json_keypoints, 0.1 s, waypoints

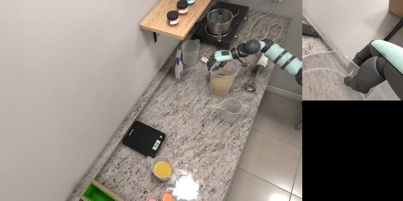R 645 -5 187, 39 21 -90, 77 45 45, 10, tips 17 32 124, 22 60 127, 5 55 123, -11 48 120, -29 54 108. Base. Camera 437 810 1126, 37 -41 -83, -85 -51 -13
{"arm": {"points": [597.6, -30.7, 294.8, 633.1, -12.2, 180.7, 656.4, 1.3, 194.1], "thumb": [17.3, 32.5, 123.6], "index": [21.6, 60.1, 126.6], "middle": [5.0, 54.9, 123.3], "ring": [-10.9, 48.4, 120.3], "little": [-29.5, 53.6, 108.4]}, "base": [0.0, 0.0, 0.000]}

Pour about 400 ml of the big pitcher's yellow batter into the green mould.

{"arm": {"points": [596.5, -30.6, 294.5, 624.1, -16.8, 175.7, 663.8, 6.3, 198.8], "thumb": [15.3, 22.5, 124.7], "index": [22.6, 73.1, 124.6], "middle": [5.0, 68.9, 125.3], "ring": [-12.9, 70.5, 122.3], "little": [-32.5, 66.6, 109.4]}}
